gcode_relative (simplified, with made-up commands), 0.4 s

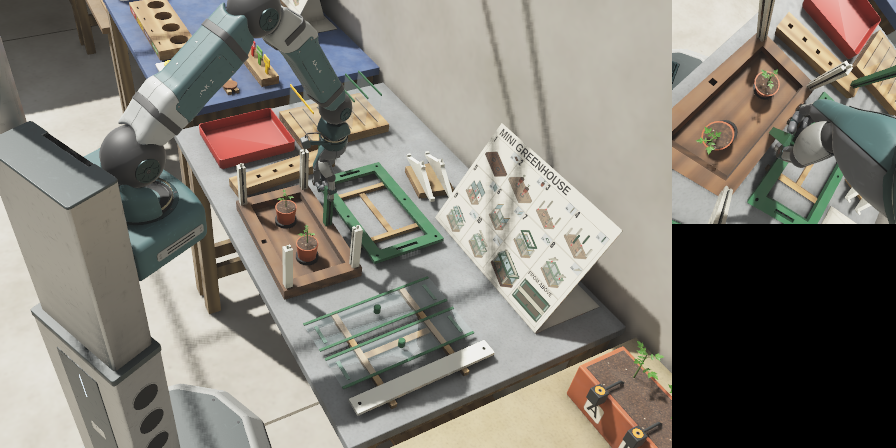R 507 -109 132, -27 -54 -80, 36 71 -60, 6, tips 16 48 120, 23 67 93, 4 72 98. Base. Camera -506 -892 1233, 59 44 -68, 63 -77 5

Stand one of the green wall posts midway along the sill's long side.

G91 G1 X0.0 Y0.0 Z0.0 A0.0 B0.0 C0.0 S17.0
M100 (thumb) 1.6 -21.5 8.0
